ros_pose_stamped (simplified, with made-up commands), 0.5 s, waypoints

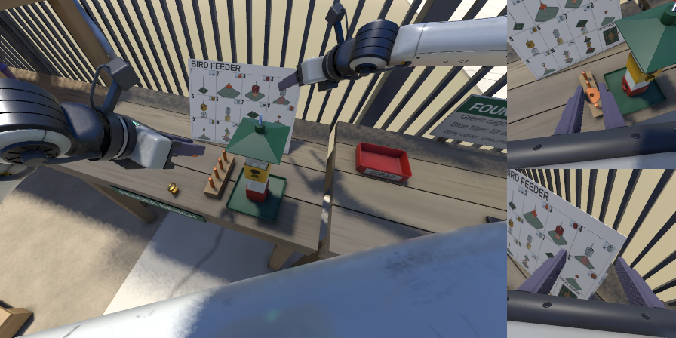R 636 -257 262, 78 11 -62, 14 -99 0, 88. L 449 62 240, 51 -42 -75, -66 -75 -3, 27. Base. Head -12 54. Camera 142 -15 541, 58 -13 -81, -21 -98 0
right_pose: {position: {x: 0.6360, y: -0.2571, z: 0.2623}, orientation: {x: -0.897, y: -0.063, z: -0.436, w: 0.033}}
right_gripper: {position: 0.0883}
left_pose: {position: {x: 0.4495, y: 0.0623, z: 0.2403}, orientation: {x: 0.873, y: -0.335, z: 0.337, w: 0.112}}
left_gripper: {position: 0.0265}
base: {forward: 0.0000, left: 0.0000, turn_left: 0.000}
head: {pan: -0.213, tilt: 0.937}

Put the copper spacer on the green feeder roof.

right_pose: {position: {x: 0.6361, y: -0.2574, z: 0.2621}, orientation: {x: -0.897, y: -0.063, z: -0.436, w: 0.033}}
left_pose: {position: {x: 0.4048, y: -0.0552, z: 0.3556}, orientation: {x: 0.841, y: -0.414, z: 0.313, w: 0.154}}
left_gripper: {position: 0.0001}
